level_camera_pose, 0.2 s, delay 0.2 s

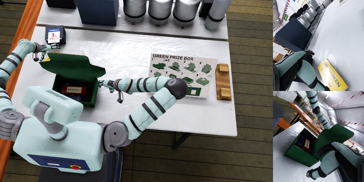R -150 1184 535, -23 97 11, -87 -26 41, 56, tips 13 5 105, 17 73 105, 3 74 105. L -536 1283 819, 0 100 0, -73 0 -69, 81, tips 12 31 89, 18 -110 90, 4 -110 91. Base. Camera 2111, 2 91 40, 100 -2 0
R462796384477597511413474541056t500500500i500500500m500500500 L366821455500600500427500431081t500500500i500500500m500500500 B500500500

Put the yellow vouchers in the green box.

Ri500500501 L366833455500600500426500432081t501500499i500500501
